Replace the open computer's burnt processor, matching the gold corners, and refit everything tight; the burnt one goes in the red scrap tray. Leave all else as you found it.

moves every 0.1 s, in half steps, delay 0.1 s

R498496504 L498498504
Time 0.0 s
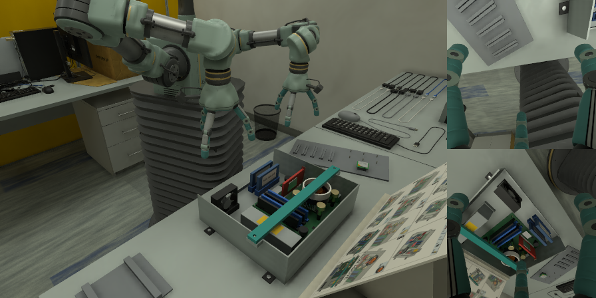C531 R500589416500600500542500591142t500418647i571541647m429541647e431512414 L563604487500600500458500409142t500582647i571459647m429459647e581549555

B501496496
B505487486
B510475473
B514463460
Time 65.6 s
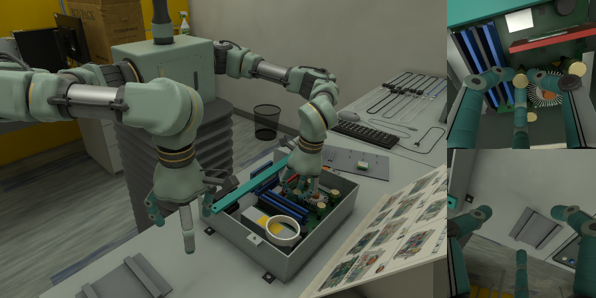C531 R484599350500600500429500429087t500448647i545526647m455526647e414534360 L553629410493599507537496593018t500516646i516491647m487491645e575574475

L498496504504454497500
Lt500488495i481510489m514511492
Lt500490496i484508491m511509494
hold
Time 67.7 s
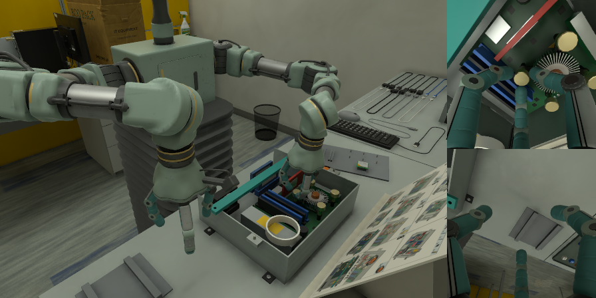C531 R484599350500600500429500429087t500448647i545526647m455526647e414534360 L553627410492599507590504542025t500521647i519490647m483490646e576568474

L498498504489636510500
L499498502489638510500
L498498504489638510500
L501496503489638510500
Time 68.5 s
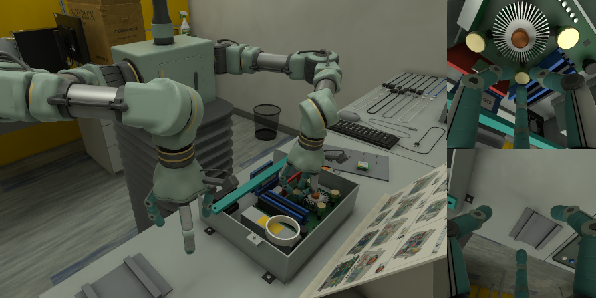C531 R484599350500600500429500429087t500448647i545526647m455526647e414534360 L553627410493599507535509407026t500521647i519490647m482489647e576560474

L498496504488628507500
L498496504488618503500
L500496504487604498500
L500496504486592496500
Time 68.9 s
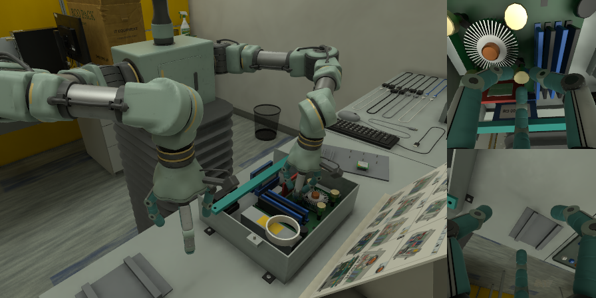C531 R484599350500600500429500429087t500448647i545526647m455526647e414534360 L553627410493600506467504406027t500521647i519490647m481489647e576556474

L498496504487588494500
L498498504490592493500
L498498504492606494500
L500502504496622498500
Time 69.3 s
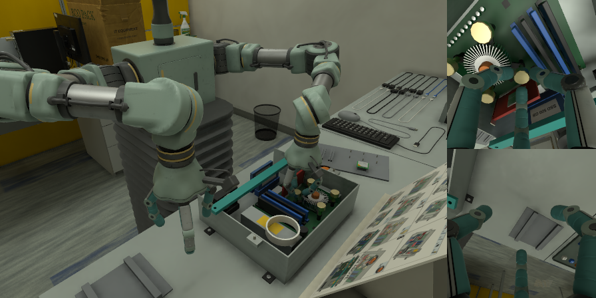C531 R484599350500600500429500429087t500448647i545526647m455526647e414534360 L553627410498600501417499444027t500521647i519490647m481489647e576553475

L500508504498632499500
L501510503500626500500
L499506502500588500500
hold
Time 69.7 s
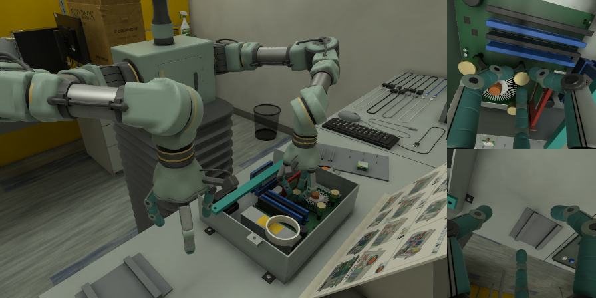C531 R484599350500600500429500429087t500448647i545526647m455526647e414534360 L553628410500600500401500515027t500521647i519490647m481489647e576551475

hold
hold
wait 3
L501500503
hold
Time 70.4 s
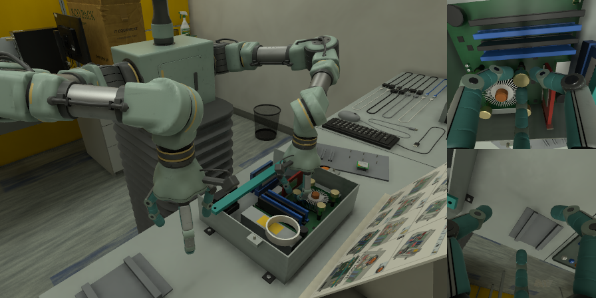C531 R484599350500600500429500429087t500448647i545526647m455526647e414534360 L553628410500600500406500533027t500521647i519490647m481489647e575550475

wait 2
Lt500499500i498501500m502501500
Lt500495500i494503500m505503500
hold
Lt500499500i494503500m505503500
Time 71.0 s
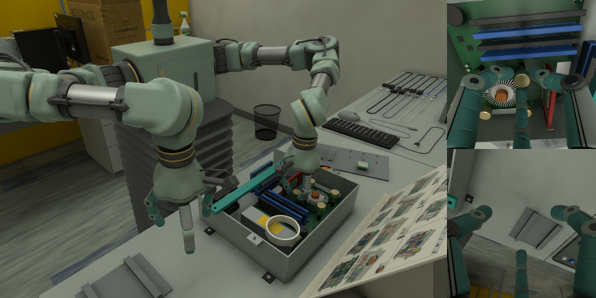C531 R484599350500600500429500429087t500448647i545526647m455526647e414534360 L553629410500600500406500533024t500520647i517490647m483490647e575551475

Lt500498499i496502498m502501499
Lt500491496i489507494m510506495
Lt500484493i482511489m517510490
Lt500481491i478513486m521512487
Lt500482491
L500496504498472499500t500488494i484510491m514508492
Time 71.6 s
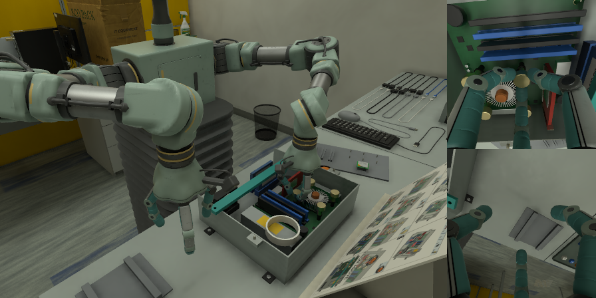C531 R484599350500600500429500429087t500448647i545526647m455526647e414534360 L553629410500600500406500533018t500518647i515491647m486492647e575551475

L500496504500428500500
L500496504500388500500
L501496503500370500500i484509491
L501496503502374501500e502528496
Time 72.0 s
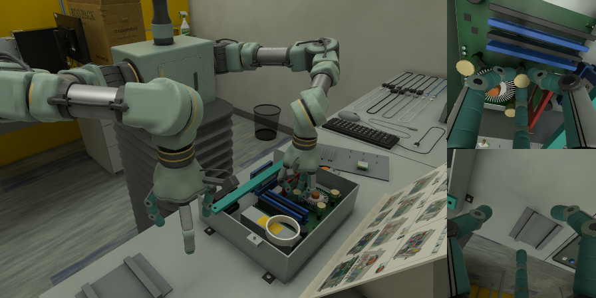C531 R484599350500600500429500429087t500448647i545526647m455526647e414534360 L553629410500600500400500490018t500518647i515492647m486492647e576552475

L501498503505388504500t500487494i483509490m514509491
L502498501508402506500i484509491m514509492
L502498501512410508500
L502498501514408504500i484509491m515509491
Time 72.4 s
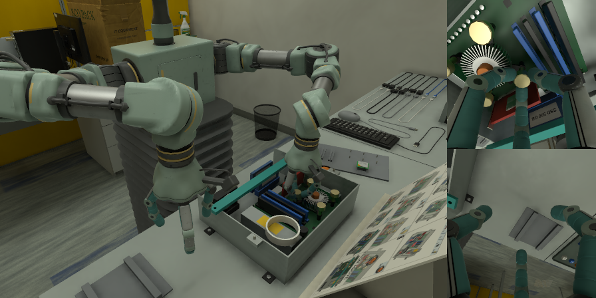C531 R484599350500600500429500429087t500448647i545526647m455526647e414534360 L553629410497600503427499431018t500518647i515492647m485492647e576556475

L502498501513402502500i485509491m514509491
L501498503512390499500
L501498503511378496500t500486494i484510491m517510490
L501498503511368492500t500488495i486510492m516509491
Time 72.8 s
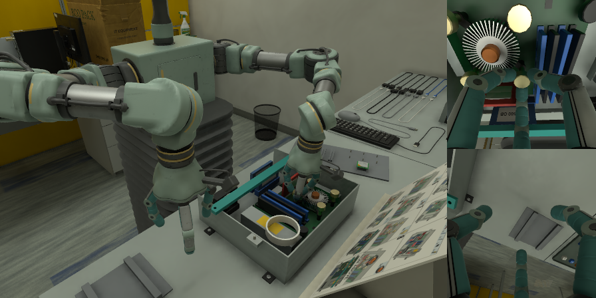C531 R484599350500600500429500429087t500448647i545526647m455526647e414534360 L553629410493600507480505402018t500518646i514491647m485492647e576558474

L501498503511364490500
L501498503511362490500
L501498503511362492500t500487494i483511490m517511489
L500498504511362492500t500486493i481512488m519513488
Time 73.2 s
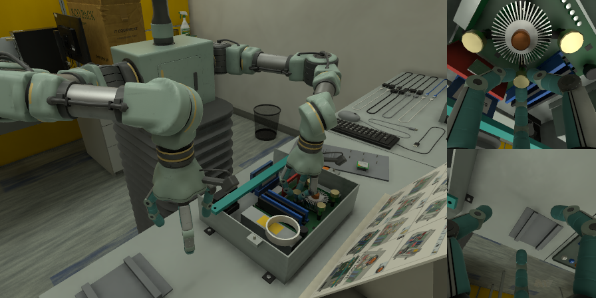C531 R484599350500600500429500429087t500448647i545526647m455526647e414534360 L553629410493599507557510418018t500517646i515491647m485491647e576561474

L500498504511362490500t500484492i479514486m521514486e498530499
L500498504511362490500t500485493
L500498504511362490500
L500498504509368491500
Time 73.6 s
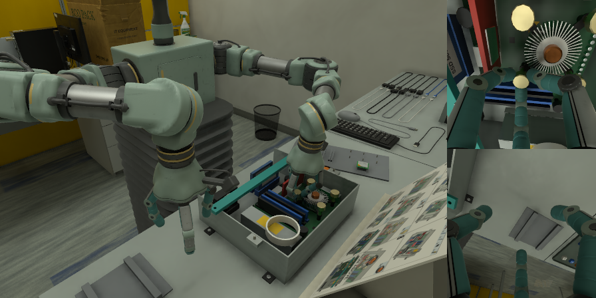C531 R484599350500600500429500429087t500448647i545526647m455526647e414534360 L553629410493599507597509477018t500517646i515491647m486491647e576566474

L500498504507376490500
L500498504502390490500
L500496504499402488500
L499496506494410488500i478513486m519513487
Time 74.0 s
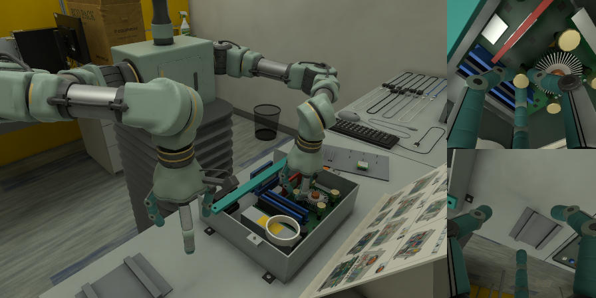C531 R484599350500600500429500429087t500448647i545526647m455526647e414534360 L553629410494600505583502556018t500517646i515492647m486491646e576570475

L499496506493412488500
L499496506495402491500
L500496504498386495500
L500492504498386499500e493532497
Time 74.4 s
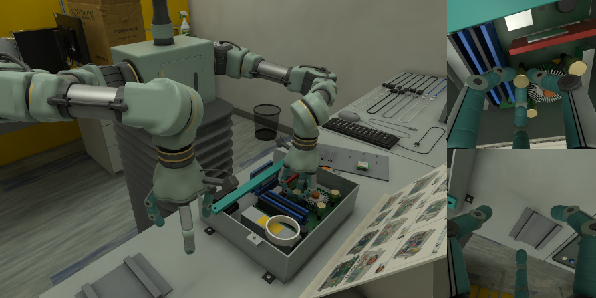C531 R484599350500600500429500429087t500448647i545526647m455526647e414534360 L553629410499600500541500591018t500517646i515492647m486491646e577574477

L500488504500400500500e492526494
L500486504500432500500e494516495
L501490503500464500500t500484492i478512486m518513488
L499494502
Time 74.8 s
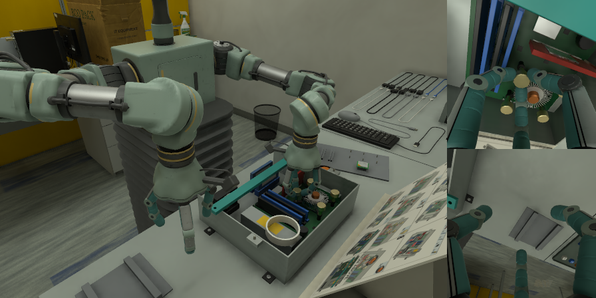C531 R484599350500600500429500429087t500448647i545526647m455526647e414534360 L553627410500600500487500599018t500517647i515492647m486492646e576579477

Lt500486493i481510488m516512490
Lt500489494i484509491m513510492
Rt500501500i499499500m501500500
Rt500509500i492495500m508495500 L499488502t500488494
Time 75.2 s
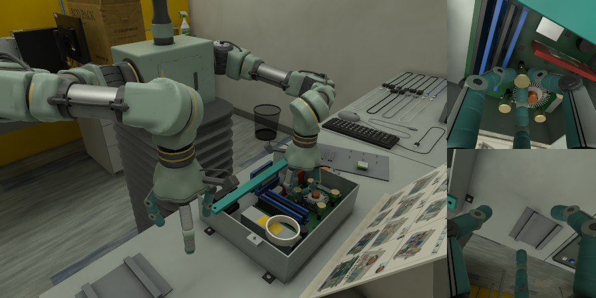C531 R484599350500600500429500429087t500448647i545526647m455526647e414534360 L553627410500600500484500599018t500518647i514492647m485493646e576579477

Rt500512500i490494500m510494500 L500472504
Rt500512500i490494500m510494500 L500446504
Rt500512500i490494500m510494500 L500422504
Rt500512500i489494500m510494500 L517414510500522500500
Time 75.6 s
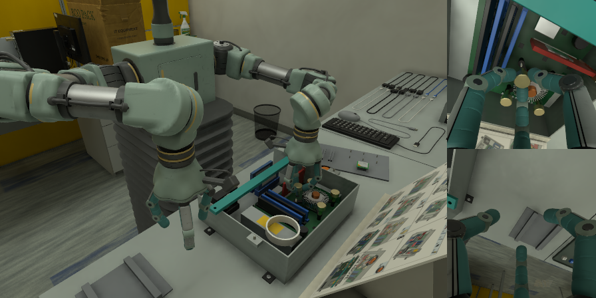C531 R484599350500600500429500429067t500459647i536521647m464521647e414534360 L553624410500600500485500599018t500518646i514492647m485493646e576576476

Rt500512500i489494500m511494500 L546422520500556500500
Ri490494500m510494500 L577444534500592500500
Rt500505499i494496498m506496498 L597470542500616500500t500486494i483510490m516509491
Rt500503500i497498500m503498500 L607488546500628500500t500484493i482511489m518510490
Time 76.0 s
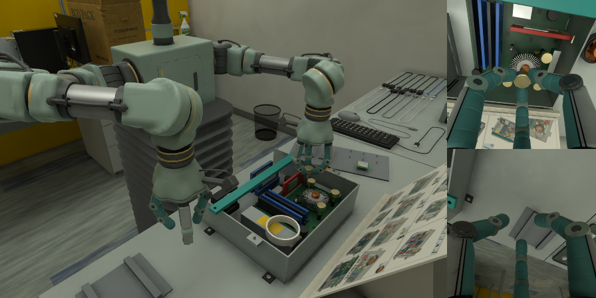C531 R484599350500600500429501429038t500473647i523514647m476514647e414534360 L561610414500600500520500598018t500518646i514492647m485493646e579565480

Rt500504499i495497498m505497498 L608496547500632500500t500483492i480512487m520511488
Rt500510496i488493495m512493495 L607496546500634500500t500483492
Rt500502499i497498499m503499499 L606496543498632499500
Rt500498501i503502501m497502501 L604496543498630499500i480513487
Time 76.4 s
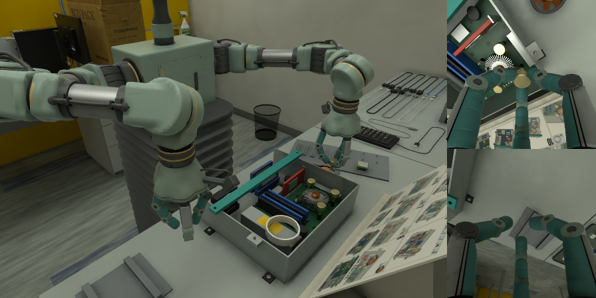C531 R484599350500600500429500429021t500480644i515509644m484509644e414534360 L580610421499600500583501555018t500518646i514492647m485492646e584557490

Ri507504504m494504504 L601498544499626497500
Ri504503502 L599508543499624497500
Ri502501501 L594528540499616497500
L578558532500600500500
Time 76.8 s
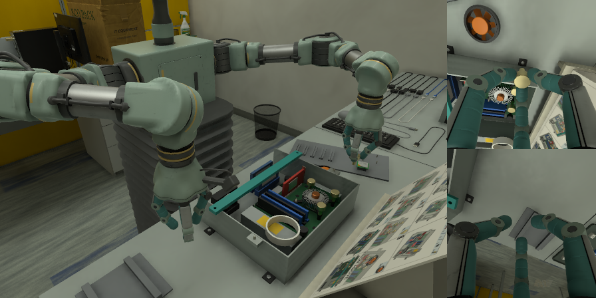C531 R484599350500600500429500429031t500476646i520512647m479512647e414534360 L598610428500600500599500484018t500518646i514492647m485492646e586552498

L549588523500564500500
L523606513500532500500
L506606505t500484492i481511488m518511489
L499592502499504497500t500488495i485509492m514509493
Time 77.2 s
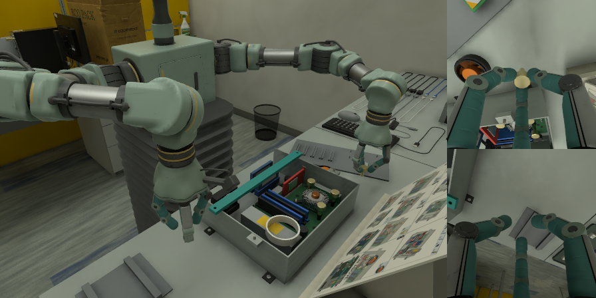C531 R484599350500600500429500429032t500476646i521512647m479512647e414534360 L606626432499600500586501449018t500518646i514492647m485492646e586558499

L497568501
L497544501
L497520501m515508492
hold
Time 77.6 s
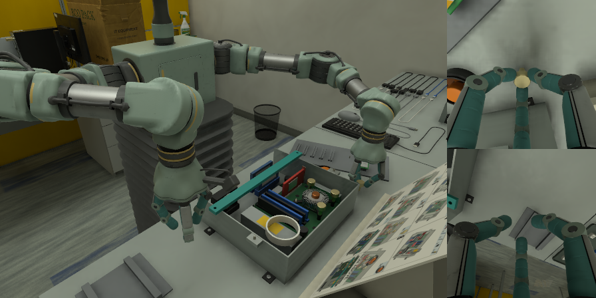C531 R484599350500600500429500429032t500476646i521512647m479512647e414534360 L606638432500600500586500448018t500518647i514492647m485492647e586566499

Lt500487494i485510491m516509491
Li486510492m515509492
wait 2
Lt500486493i483510490m516510490
Lt500484493i481511489m518511489
R497498501 Li482511489
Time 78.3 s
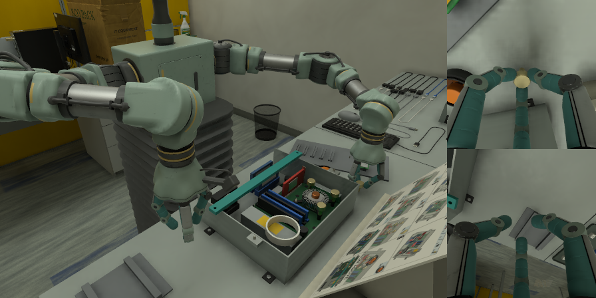C531 R484599350500600500429500429032t500476646i521512647m479512647e414534360 L606638431500600500586500448018t500518647i515492647m485492646e586567499

Lt500488494i486509492m514508492
hold
hold
Lm514509492
Lt500489495i487508493m512507493
